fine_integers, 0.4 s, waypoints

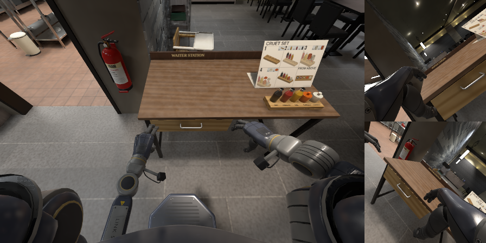R 358 -240 973, 23 9 -97, 91 33 25, 80, tips 15 -1 124, 24 94 126, 7 94 125, -10 40 66, -21 40 59. L 401 129 904, 68 -10 -73, -72 11 -69, 81, tips 15 1 124, 24 -94 125, 6 -94 125, -10 -41 67, -21 -39 59. Base. Head 0 54. Camera 104 -1 1451, 58 0 -81, 0 -100 0
35844,-23965,97262,17076,24492,3120,7994,1497,-69,12444,2388,9428,12571,673,9422,12521,-987,4042,6572,-2105,3960,5929,40121,12915,90407,-16621,19268,-7689,8051,1529,103,12398,2367,-9447,12508,603,-9448,12531,-960,-4052,6656,-2103,-3934,5936,0,0,0,0,9492

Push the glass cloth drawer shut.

35991,-24055,97304,17077,24492,3125,7980,1513,-41,12425,2384,9448,12568,668,9442,12521,-993,4032,6570,-2075,3959,5926,40150,12930,90371,-16621,19265,-7686,8042,1486,168,12401,2362,-9501,12523,607,-9430,12530,-965,-3998,6597,-2127,-3976,5884,21,-3,-1,0,9489
